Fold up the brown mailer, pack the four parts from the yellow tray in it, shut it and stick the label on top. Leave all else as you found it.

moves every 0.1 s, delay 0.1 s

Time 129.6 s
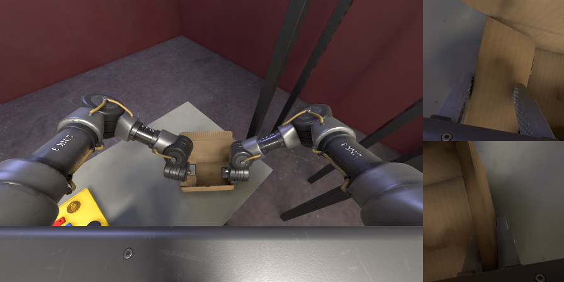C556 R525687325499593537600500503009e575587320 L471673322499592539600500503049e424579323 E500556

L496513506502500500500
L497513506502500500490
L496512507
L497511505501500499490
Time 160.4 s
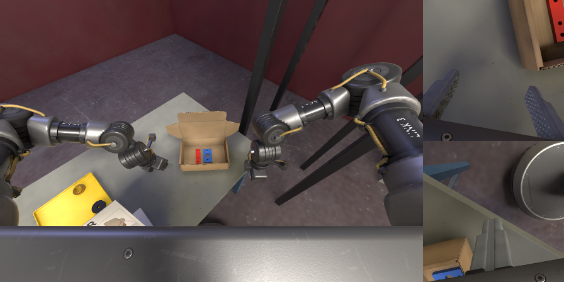C556 R542657308501600501500501400000e593559323 L442663325514594531591500458080e378571305 E500556

L442500480500517500500
L440500486500516500500
L439500492500515500500
L438500494500515500500e471481450
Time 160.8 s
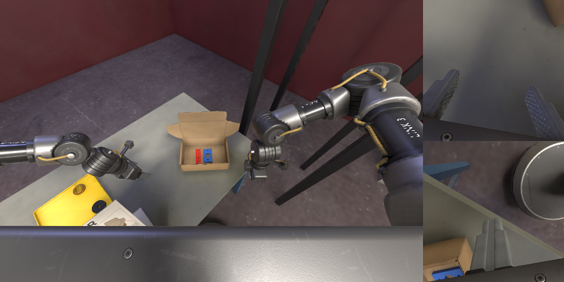C556 R543657308501600501500501400000e594559323 L420663318520594527580500439080e356567282 E500556

L437500495500515500500e478482456
L438501493500515500500e482483460
L442504484500516500500e486487463
L448508472500517500500e489491465
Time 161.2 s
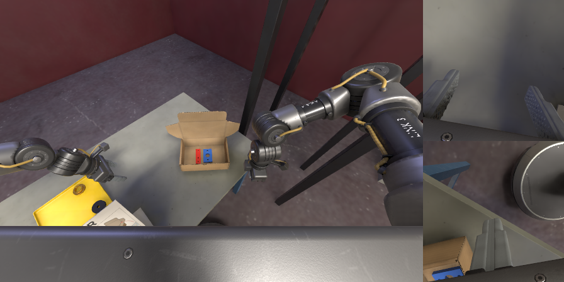C556 R543657308501600501500501400000e594559323 L396663315526594523566500425080e346560264 E500556

L459512459500517500500e491493466
L467516450500517500500
L473517447500517500500
L476516450500516500500
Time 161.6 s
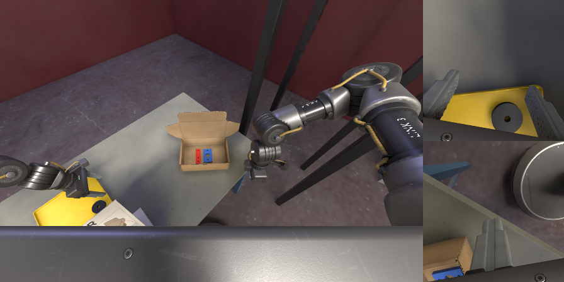C556 R543657308501600501500501400000e593559323 L380668299530594516547500412080e343557250 E500556

L480513458500513500500
L484510467500510500500
L491506480500506500500
hold
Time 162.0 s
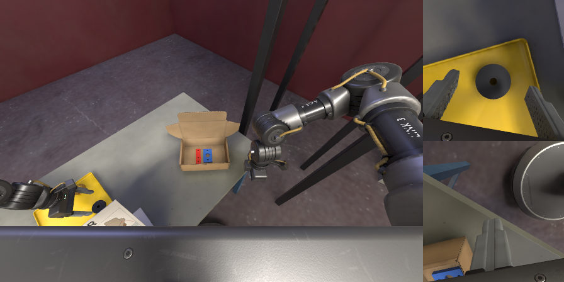C556 R543657308501600501500501400000e593559323 L373673284533594511532500405080e341556242 E500556

hold
hold
hold
hold
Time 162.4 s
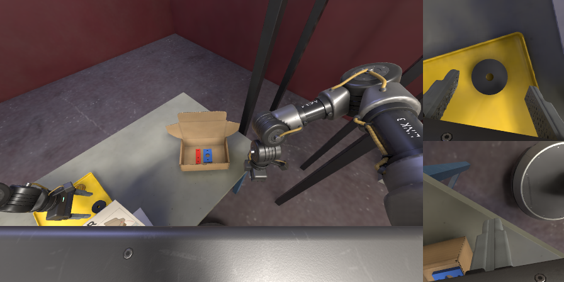C556 R543657308501600501500501400000e593559323 L373673283533594511531500405080e341555241 E500556

L502509501
L505519502
L505527503
L505527503
L502523501
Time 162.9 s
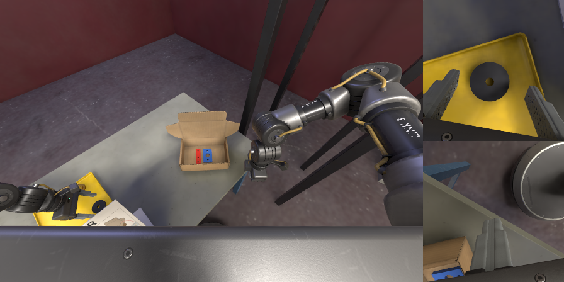C556 R543657308501600501500501400000e593559323 L374679284533594511531500405080e342559246 E500556

L501518500
L500510500
hold
L500500500
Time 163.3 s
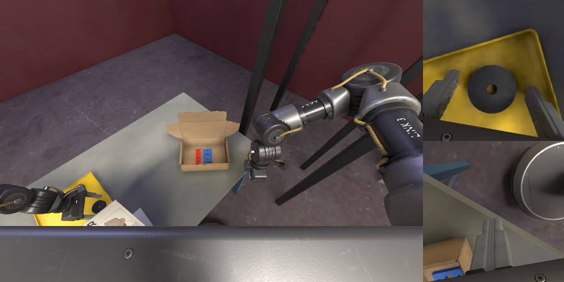C556 R543657308501600501500501400000e593559323 L375687284533594511531500405080e344564251 E500556

L500500500500500500460
L500500500500500500460
L500500500500500500460
L500499500500500500460
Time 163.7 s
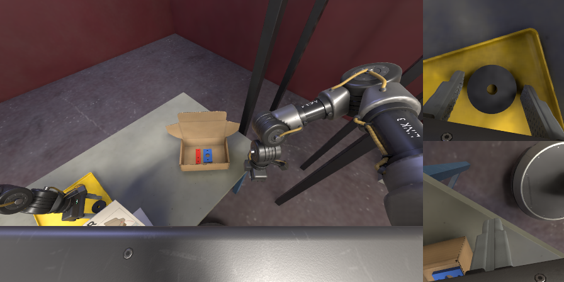C556 R543657308501600501500501400000e593559323 L374687284533594511531500405061e344564251 E500556

L500499500500500500460
L500499500500500500490
L501500500500500500490
L501500500500500500490
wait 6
L500484500
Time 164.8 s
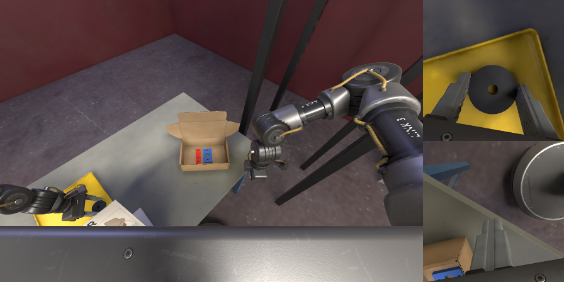C556 R543657308501600501500501400000e593559323 L375687284533594511531500405055e344564251 E500556

L501467501
L508453506500501500500
L519450513500502500500
L531457523500502500500
